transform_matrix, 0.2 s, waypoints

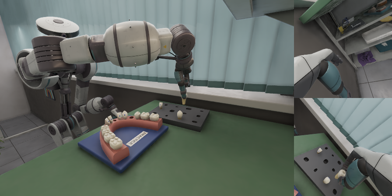R 882 -124 1244, 15 -2 -99, 1 100 -2, 10, tips 22 37 153, 24 80 155, 9 55 80. L 353 126 845, 0 0 -100, -100 0 0, 119, tips 21 14 152, 30 -130 154, 6 -130 154. Base. Camera 933 -762 1423, -33 89 -30, 94 34 -4
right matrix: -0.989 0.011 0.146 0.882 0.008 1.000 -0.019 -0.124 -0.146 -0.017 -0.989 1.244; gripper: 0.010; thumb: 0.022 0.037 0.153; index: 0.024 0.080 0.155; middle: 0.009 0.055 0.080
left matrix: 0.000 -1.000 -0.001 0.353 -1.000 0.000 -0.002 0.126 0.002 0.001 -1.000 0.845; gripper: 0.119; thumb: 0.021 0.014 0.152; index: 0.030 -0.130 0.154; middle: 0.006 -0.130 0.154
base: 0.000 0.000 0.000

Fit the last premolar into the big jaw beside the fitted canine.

right matrix: -0.988 -0.067 0.141 0.832 -0.068 0.998 0.003 -0.150 -0.141 -0.007 -0.990 1.245; gripper: 0.000; thumb: 0.023 0.058 0.146; index: 0.027 0.058 0.148; middle: 0.009 0.056 0.078
left matrix: 0.000 -1.000 0.000 0.353 -1.000 0.000 0.000 0.126 0.000 0.000 -1.000 0.846
